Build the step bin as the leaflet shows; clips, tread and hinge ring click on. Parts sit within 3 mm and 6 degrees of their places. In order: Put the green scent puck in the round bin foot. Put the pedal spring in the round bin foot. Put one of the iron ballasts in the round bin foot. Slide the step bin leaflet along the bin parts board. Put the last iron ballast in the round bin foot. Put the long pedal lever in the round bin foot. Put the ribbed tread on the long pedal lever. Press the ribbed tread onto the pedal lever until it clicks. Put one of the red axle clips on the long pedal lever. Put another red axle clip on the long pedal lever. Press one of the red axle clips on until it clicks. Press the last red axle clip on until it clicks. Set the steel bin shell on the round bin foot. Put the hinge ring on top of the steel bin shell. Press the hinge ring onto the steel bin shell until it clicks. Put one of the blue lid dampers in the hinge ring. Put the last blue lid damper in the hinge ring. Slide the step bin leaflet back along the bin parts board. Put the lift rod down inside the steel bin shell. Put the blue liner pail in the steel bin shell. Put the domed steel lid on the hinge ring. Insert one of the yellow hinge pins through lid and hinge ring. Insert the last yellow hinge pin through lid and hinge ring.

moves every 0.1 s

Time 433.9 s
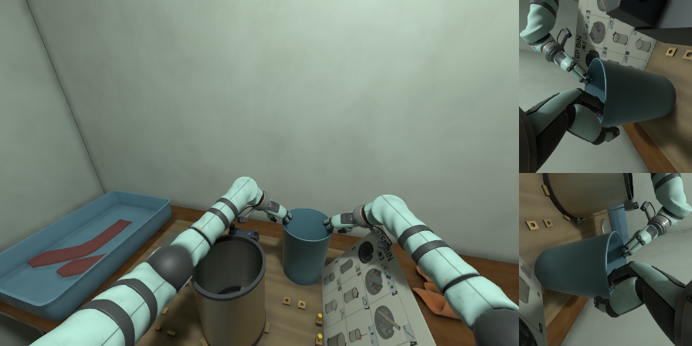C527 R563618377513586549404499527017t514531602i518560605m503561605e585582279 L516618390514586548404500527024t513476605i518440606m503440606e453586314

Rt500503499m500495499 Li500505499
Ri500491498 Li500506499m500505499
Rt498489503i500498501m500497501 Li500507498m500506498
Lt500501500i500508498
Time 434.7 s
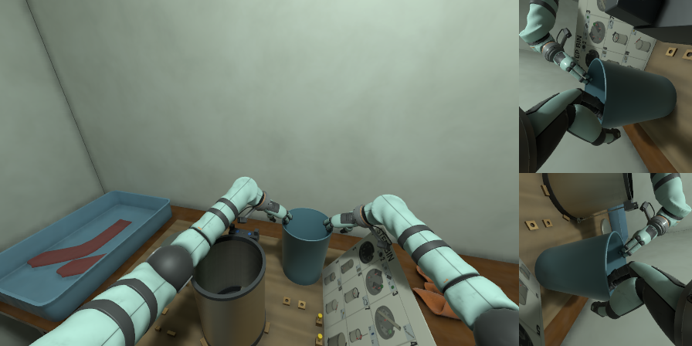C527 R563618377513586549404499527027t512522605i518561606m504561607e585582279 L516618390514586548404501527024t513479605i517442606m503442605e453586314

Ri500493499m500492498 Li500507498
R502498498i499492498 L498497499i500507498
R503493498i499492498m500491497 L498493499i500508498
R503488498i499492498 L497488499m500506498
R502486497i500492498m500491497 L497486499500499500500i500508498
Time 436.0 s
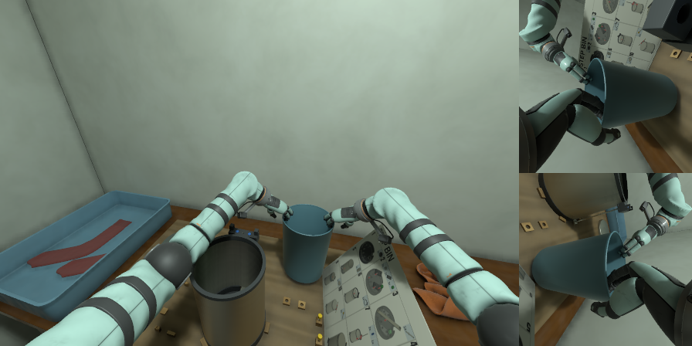C527 R563613377513586549404499527024t512521605i518557605m503558606e586580279 L516614390514587548404501526024t513479605i518442605m504442605e453584315

R503473497i500492497e505485503 L496473499i499510498
R503459497 L496458499
R504450497 L496450499
R504447497 L497447499
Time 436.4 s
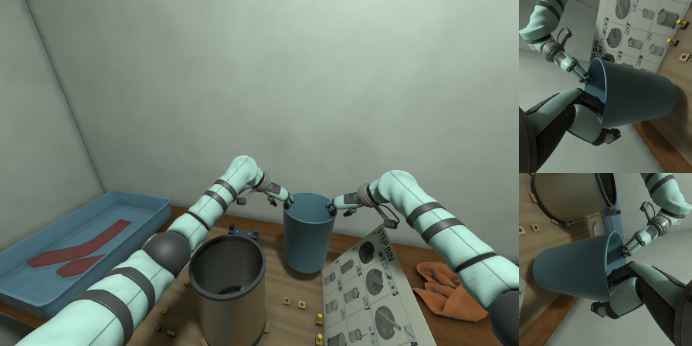C527 R563598377513586549404499527023t512521605i518557605m503557605e588572280 L516598390514586548404501526024t513479605i518442605m504442606e452577317

R506447496 L498446498
R509447493i499492499 L501448494i499511497
R514449488 L506449490m499508497
R514453481 L506453483
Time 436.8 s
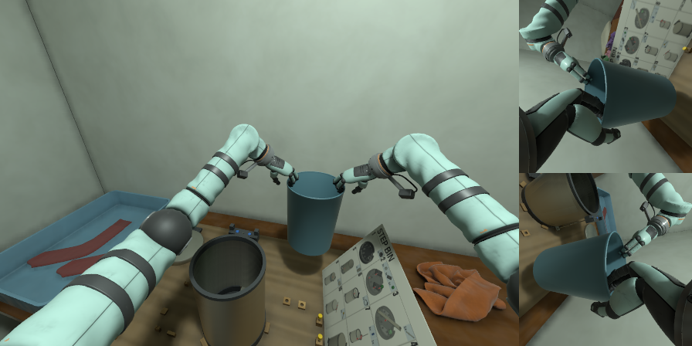C527 R565578376513586549404499527023t512521605i518557605m503557605e591561281 L518579388514587548404501526024t513479605i517442605m504442606e455565319

R507458472 L500458473
R496463466m501492497 L488463468i500511497
R483468465e517490490 L475468467i500511497
R473471466e512489492 L465472468
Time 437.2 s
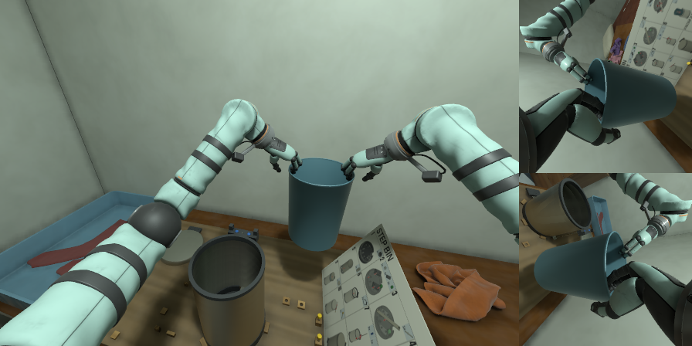C527 R562560362513586550404499527024t512521605i517557606m504557605e598556276 L516560375514586549404501526023t513479605i517442605m502443605e446563320

R468474467e507488495 L460475470
R466476469 L459476471i500512497m501508498
R465478470m500491498 L458478472
R464480470 L457480473499500501500
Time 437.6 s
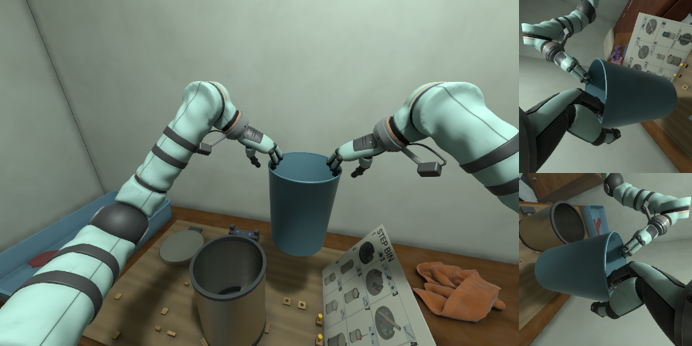C526 R547550349514586550404500527024t512521605i517558606m504558605e601551275 L500550362514586549404501526023t513479605i518442605m503443606e431562319

R462481472i500491497 L456481474i500512497m501508497
R460484474m500490497 L454484476
R458487476i500490497m500490496 L451487478
R455491480 L448491481
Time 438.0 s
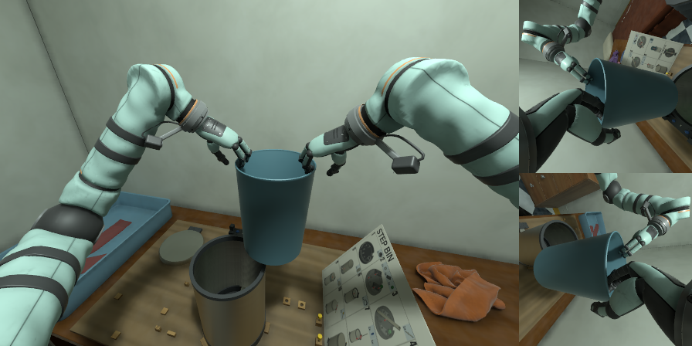C526 R528544339514586549404500527024t512521605i518558605m504558606e595543278 L481544352514586548404501527023t513479605i518442606m504443605e413559314

R454494483500500501500 L447495485
R455499485 L449499488
R459503487i500489497m500489496 L452502489e468505477
R469507489 L462507491i499513496
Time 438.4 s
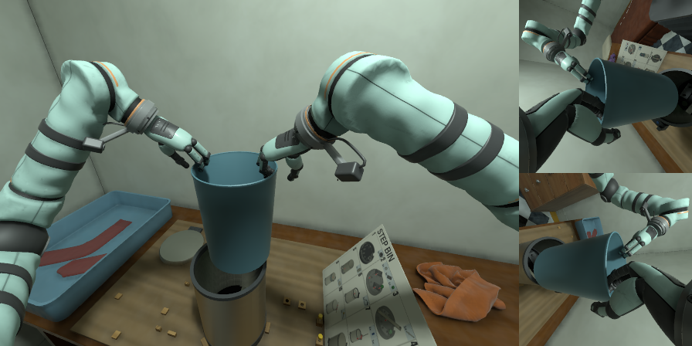C526 R507544333513586549404499527024t512521605i518558605m503558606e584538283 L460544346514586548404501527024t513479605i518442606m504442606e397560304

R484513493 L478513494i499513496
R496513496i499489497 L490513497
R503507498 Lm500508496
Rm501489495 L498500499500500501500i499513496
